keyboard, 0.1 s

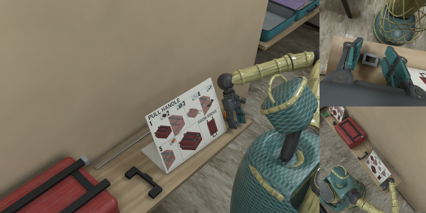R 413 1381 1361, 31 87 -39, -78 0 -62, 54. Camera 1412, 1 68 73, 100 -1 0

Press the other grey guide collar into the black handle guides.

> x40
